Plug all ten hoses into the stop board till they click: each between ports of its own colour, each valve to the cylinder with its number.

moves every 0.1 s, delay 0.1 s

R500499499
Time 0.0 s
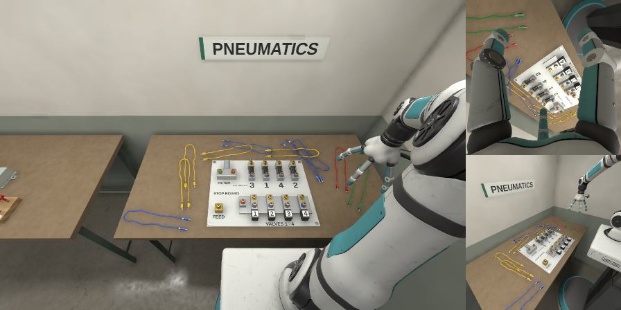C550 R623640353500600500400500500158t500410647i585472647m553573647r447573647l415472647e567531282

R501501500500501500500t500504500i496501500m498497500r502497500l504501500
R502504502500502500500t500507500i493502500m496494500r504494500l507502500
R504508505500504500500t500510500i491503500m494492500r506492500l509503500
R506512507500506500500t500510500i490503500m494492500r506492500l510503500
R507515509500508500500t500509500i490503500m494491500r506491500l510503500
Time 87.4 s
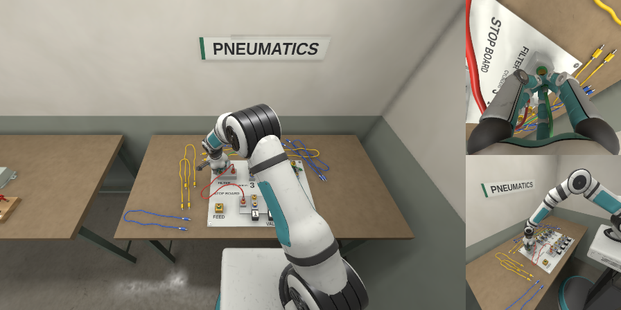C550 R486706402506598520533479592008t500492642i509498645m509509644r490511644l490497644e515570328

hold
R501507499
R501511499t500524480i460513457m475469462r524469464l539512460
R501512499t500527475i457514449m473466455r526466457l542513452
R502513499i457514448m473466454r526466457l542513452
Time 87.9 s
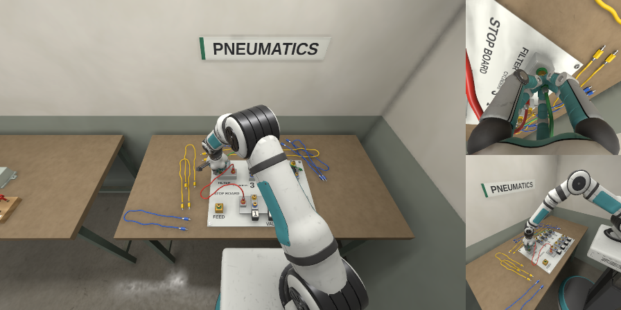C550 R485708402506598520533479592007t500493642i508498645m509509644r490511643l490497644e514571329

R502514500
R502516500
R501514500
R501515500
hold
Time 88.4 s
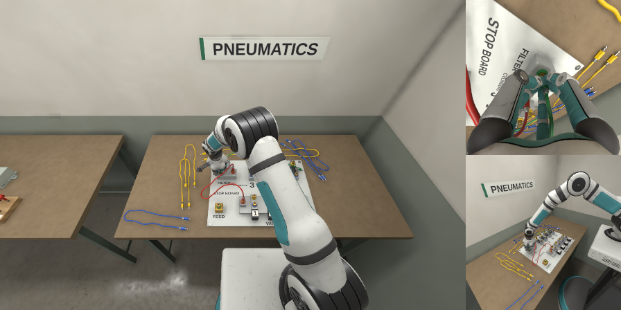C550 R485709403506598520533479592007t500494641i508498644m509509643r490511643l490498643e513573331

hold
hold
R501508499
R501501499
R501499499
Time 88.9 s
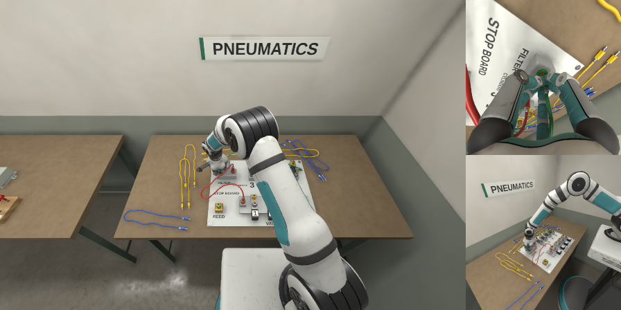C550 R485709402506598520533479592007t500494641i508498645m509509644r490511643l490498644e514572330

R501497499
R501496499
hold
hold
hold
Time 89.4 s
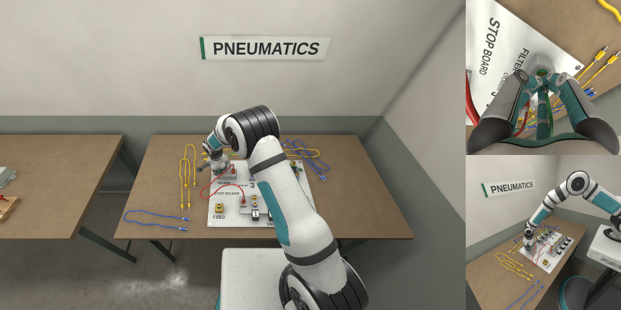C551 R486709401506598519533480592007t500494641i508498645m509509644r490511643l491497644e515571328

hold
R501497499
R501498499t500524479i459513453m474468459r526468461l540512457
Rt500516488i468510469m479475473r521475474l531510472
Rt500498500i491502492m492493493r508492494l509502493
Rt500485505i511496501m503508502r498506502l490496502
Rt500484505i515495502m505511503r496509503l487495503
Rm505512503r496510503l485496503
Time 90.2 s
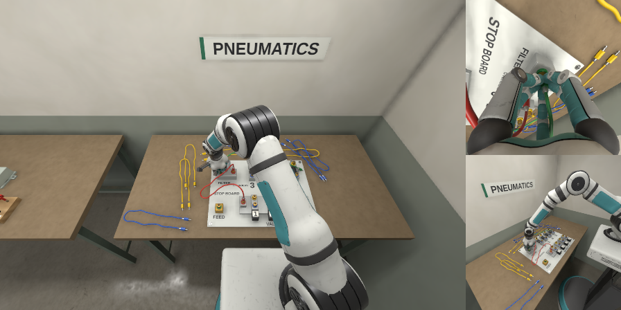C550 R486708401506598519533480592015t500486643i512496644m511512644r489512644l487495644e515571328

Ri508497502m503507502l492498502
Rm501502501r499502501
R501498498t500498500i502499500m501500500r499501500l499500500
R500491496t500495500i505499500m503503500r497503500l495498500
R499482494t500492500i508498500m504506500r495506500l491497500
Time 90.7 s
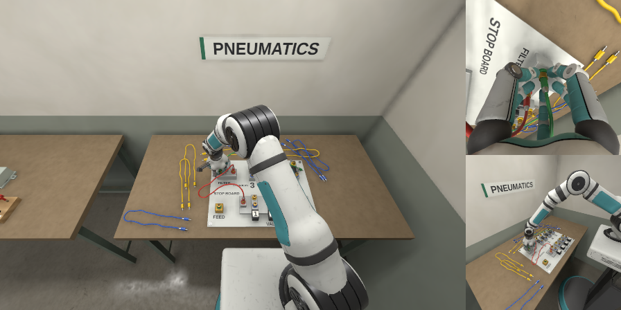C550 R486708401506598519533480592034t500476646i523492647m515520647r486520647l476492647e515571328

R498473490t500493500i507498500m504506500l490496500
R497466485l491497500
R495463481t500498500
R494464479
R494466479l499500500
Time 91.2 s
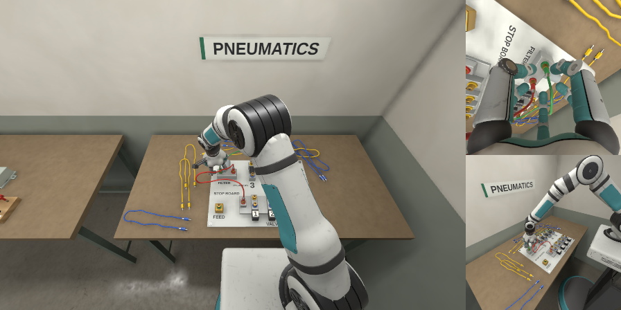C550 R483691394506598520533479592049t500468646i531490647m519526647r481526647l465489647e516559320

R495467481l501500500
R496474486
R498482491l502500500
R500491495l503501500
hold
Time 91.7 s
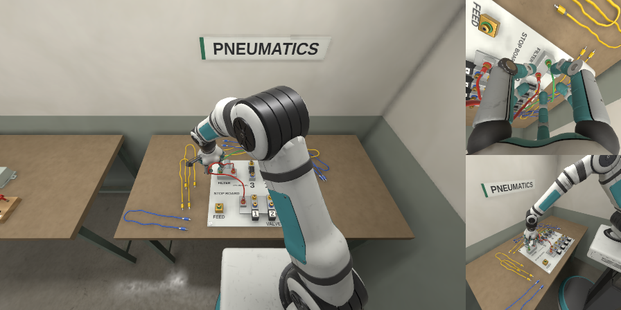C550 R481678387506598520533479592049t500467646i531490647m519526647r481526647l466489647e519549311

Rl503501500
hold
hold
R504497509t500503500i497501500m498497500r502497500l502501500
R508494521t500506500i494502500m496494500r504494500l505502500
R514491536t500509500i491503500m494492500r506492500l508503500
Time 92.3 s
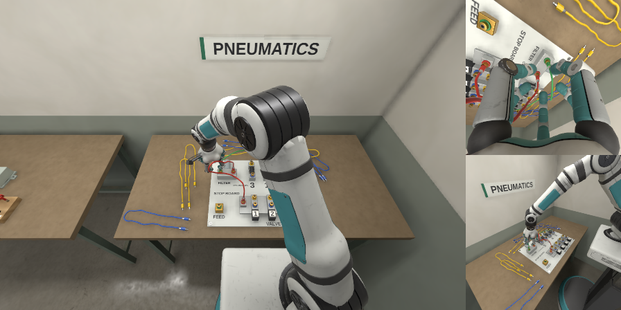C550 R482677390506598519533480592047t500469646i530491647m518525647r482525647l470490647e519549311

R520489548t500510500i489503500m493491500r507491500l510503500
R527489551499497499500t500505500i494502500m496495500r504495500l507502500
R534489547498494499500t500505500i494502500m497495500r503495500l505502500
R545491535498491499500t500503499i495502498m497495498r503495498l505502498
R555493521497490498500t500513494i482506490m489484490r511484490l517506491
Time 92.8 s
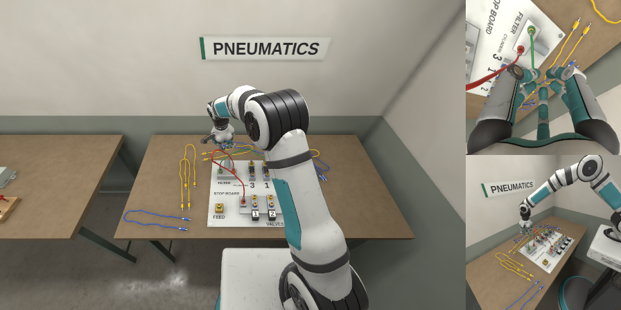C551 R496672415506598517527482595024t500479647i519494647m512516647r488516647l480494647e524557322

R560496507497488497500t500502500i499500500m499499500r501500500l502500500
R562499498496487497500t500506497i491503495m494492495r506493495l509503496
R562500493495486498500t500495503i507498504m504506504r496506504l494498504
R562501492495485498500
R562501492495484498500
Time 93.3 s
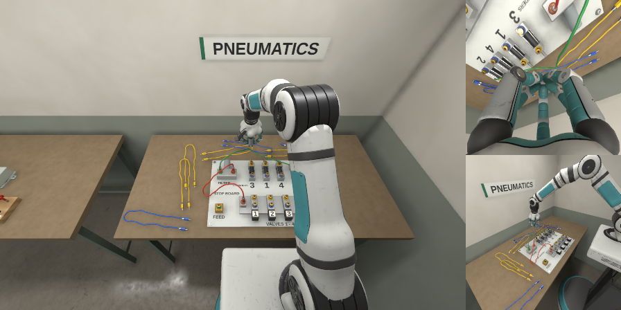C550 R529671417506599510502489599012t500485645i513496644m508511645r492511645l487495645e538556325

R562501492495484498500m502503501r498503501
R562501492495484498500
R562501492494483498500
R561504492494483498500
R560508493494484499500
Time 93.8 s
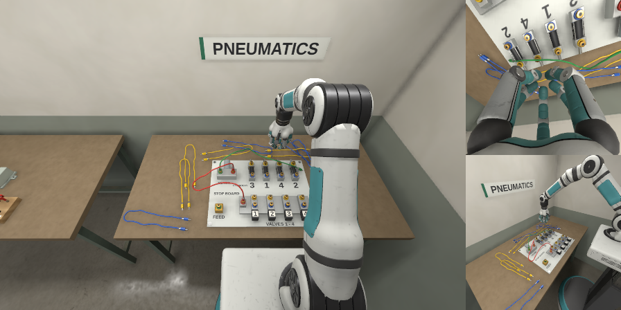C550 R563673413507600502471500596021t500482647i517494647m511515647r489515647l483494647e552555325

R558517493495485499500
R555527493495485499500
R548536493495486500500
R542542494496488500500t500498500i502500500m501501500r499501500l498500500
R536544495497490499500t500495500i505499500m503504500r497504500l495499500
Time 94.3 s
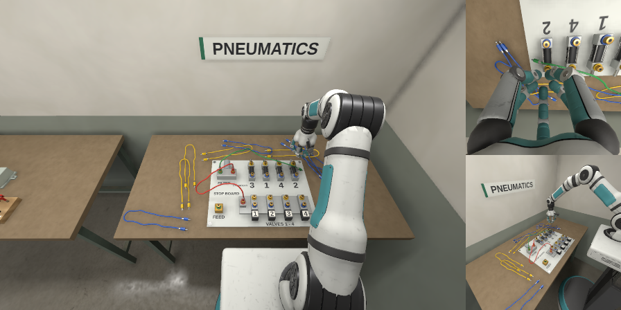C550 R592687410507600494445509583021t500481647i517494647m511515647r489515647l483494647e566564331

R531541496498491499500t500494500i506498500m503505500r497505500l494498500
R523531496499494500500t500496500m503504500r497504500
R515520497499497500500
R507509498l499500500
hold
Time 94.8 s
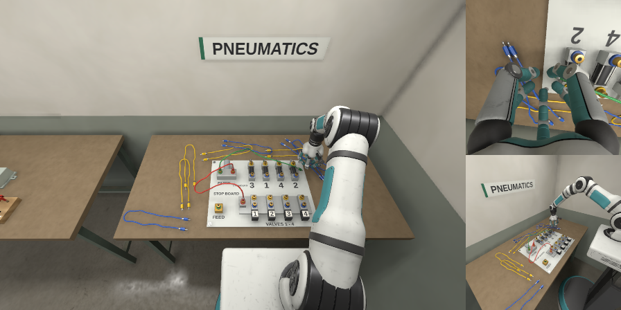C551 R605705408508599491436512576032t500476647i523492647m514520647r486519646l477492647e575579337

hold
hold
hold
hold
hold
